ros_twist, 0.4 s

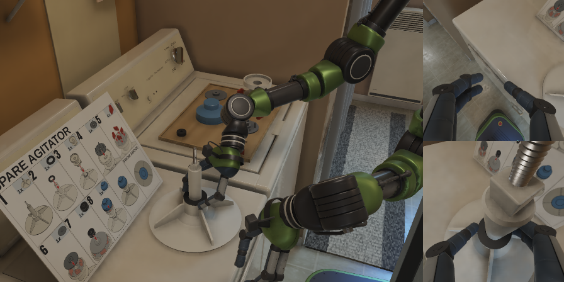R 575 280 82, 53 46 -71, 75 -65 13, 49, tips 0 -34 145, 12 27 146, -12 37 147. L 400 520 137, 39 31 -87, 62 -79 0, 36, tips 0 27 146, 12 -26 147, -12 -26 147. Base. Camera 341 1038 776, 21 -80 -56, -97 -26 1

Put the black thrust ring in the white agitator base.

right_twist: {linear: {x: 0.000, y: 0.000, z: 0.000}, angular: {x: 0.00, y: 0.00, z: 0.00}}
right_gripper: {position: 0.057}
right_thumb: {thumb_x: 0.000, thumb_y: -0.029, thumb_z: 0.003}
right_index: {index_x: 0.000, index_y: 0.013, index_z: 0.000}
right_middle: {middle_x: 0.000, middle_y: 0.041, middle_z: 0.003}
left_twist: {linear: {x: 0.000, y: 0.000, z: 0.000}, angular: {x: 0.00, y: 0.00, z: 0.00}}
left_gripper: {position: 0.036}
left_thumb: {thumb_x: 0.000, thumb_y: 0.000, thumb_z: 0.000}
left_index: {index_x: 0.000, index_y: 0.000, index_z: 0.000}
left_middle: {middle_x: 0.000, middle_y: 0.000, middle_z: 0.000}
cmd_vel: {linear: {x: 0.000, y: 0.000}, angular: {z: 0.000}}
